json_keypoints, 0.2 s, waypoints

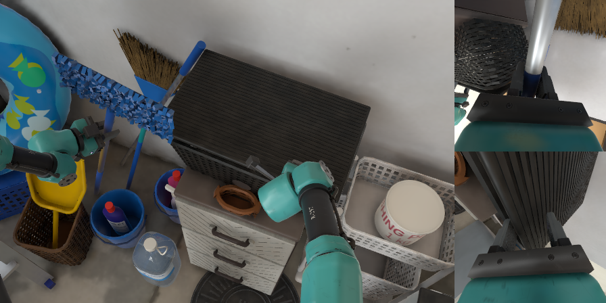R 678 -94 251, 68 5 -74, 73 5 68, 56. L 603 445 148, 86 -35 -38, 48 81 34, 23. Camera 182 -174 1227, 43 23 -87, 50 -87 1
{"right": {"points": [597.1, -99.6, 339.1, 650.4, -95.8, 225.1, 706.1, -91.7, 276.6]}, "left": {"points": [500.2, 486.7, 193.5, 613.5, 462.6, 155.6, 592.9, 427.5, 140.9]}}

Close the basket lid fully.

{"right": {"points": [597.1, -99.6, 338.1, 650.5, -95.7, 224.2, 706.1, -91.7, 275.6]}, "left": {"points": [500.4, 486.5, 192.7, 607.5, 454.0, 148.4, 597.9, 437.6, 141.7]}}
